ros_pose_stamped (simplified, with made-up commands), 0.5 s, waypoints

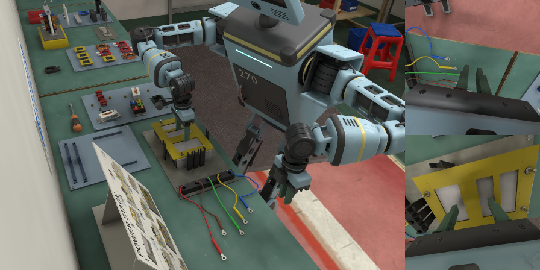R 391 -106 76, -1 0 -100, -25 -97 0, 68. L 404 390 142, 1 0 -100, 32 95 0, 17. Base. Camera 1075 756 911, -54 -58 -61, -76 65 3
right_pose: {position: {x: 0.3905, y: -0.1063, z: 0.0760}, orientation: {x: 0.992, y: -0.127, z: -0.003, w: 0.001}}
right_gripper: {position: 0.0676}
left_pose: {position: {x: 0.4037, y: 0.3901, z: 0.1424}, orientation: {x: 0.163, y: 0.987, z: 0.001, w: 0.005}}
left_gripper: {position: 0.0173}
base: {forward: 0.0000, left: 0.0000, turn_left: 0.000}

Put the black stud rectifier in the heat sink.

right_pose: {position: {x: 0.3891, y: -0.1952, z: 0.1112}, orientation: {x: 0.998, y: 0.070, z: -0.002, w: 0.001}}
left_pose: {position: {x: 0.4036, y: 0.3901, z: 0.1425}, orientation: {x: 0.163, y: 0.987, z: 0.001, w: 0.005}}
base: {forward: -0.0002, left: 0.0000, turn_left: 0.000}
